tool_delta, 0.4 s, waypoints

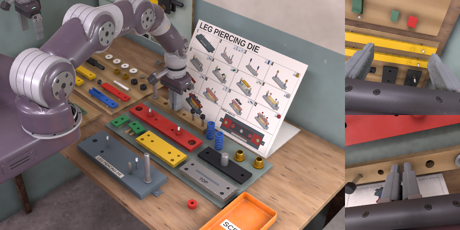R 7 895 1217, 0 100 -1, -70 0 71, 9. L -519 771 1508, 0 100 0, -71 0 71, 94. Base. Camera 934, 0 61 79, 100 0 0

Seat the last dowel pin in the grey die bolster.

R515500426500500500492 L500500500500500500500
